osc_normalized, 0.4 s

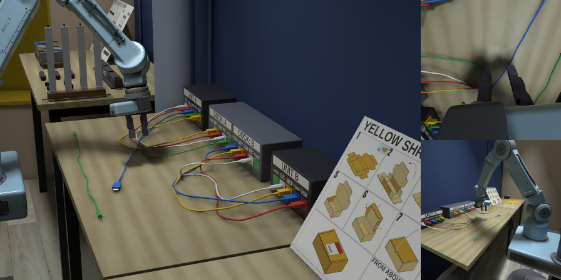R 502 -58 91, 6 -26 -96, -98 -21 0, 27. Base. Camera 125 -1620 608, 32 89 -32, 94 -34 0

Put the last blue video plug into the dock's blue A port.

[-0.295, -0.443, -0.021, 0.003, 0.000, -0.451, 0.26, 0.000, 0.000, 0.000]
